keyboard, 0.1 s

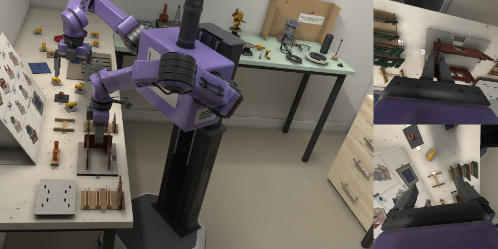R -288 682 1302, 0 100 0, 100 0 3, 94. L -149 807 1123, 1 100 0, 20 -1 -98, 15. Base. Camera 863, 10 53 84, 98 -19 0

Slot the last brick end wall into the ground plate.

L> r7
